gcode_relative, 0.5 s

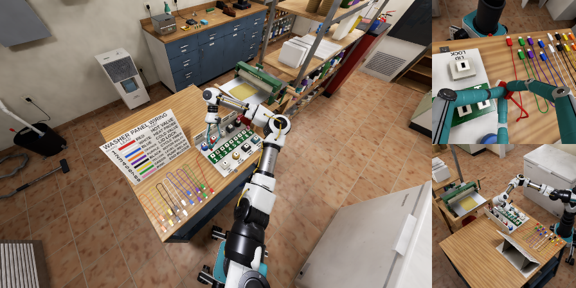R 362 -523 154, -15 62 -77, 97 25 1, 5, tips 0 -3 197, 13 4 199, -11 3 200. Base. Head -71 56. Camera 182 -79 900, 18 -53 -83, -95 -32 0

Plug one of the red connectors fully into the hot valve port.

G91 G1 X15.3 Y-77.0 Z-0.7 A-10.8 B-29.0 C19.7 S5.8
